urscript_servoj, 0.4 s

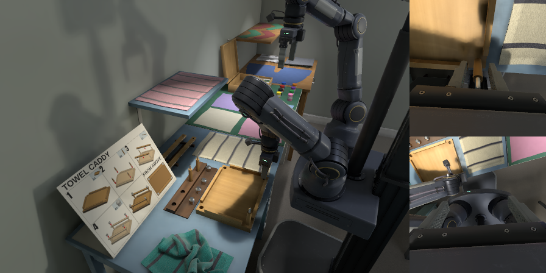R joints -38 20 24 65 -19 114 57, 309 -6 517, 0 0 -100, 0 -100 0, 110. L joints 13 44 37 137 -77 45 101, 284 112 62, 0 0 -100, 16 -99 0, 40. Torso joints 502. Base. Camera 30 962 794, 47 -70 -54, -83 -56 0
servoj([-0.6592, 0.3426, 0.4163, 1.1403, -0.3276, 1.9834, 0.9882]) # right
rq_move(0) # right
servoj([0.2308, 0.7655, 0.6528, 2.3873, -1.3369, 0.7923, 1.7547]) # left
rq_move(163) # left
set_torso([0.502])
set_base([0.000, 0.000, 0.0000])

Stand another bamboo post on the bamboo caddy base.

servoj([-0.6579, 0.3410, 0.4162, 1.1457, -0.3268, 1.9794, 0.9886]) # right
servoj([0.2546, 0.7204, 0.7134, 2.3866, -1.2572, 0.8219, 1.7011]) # left
set_torso([0.503])
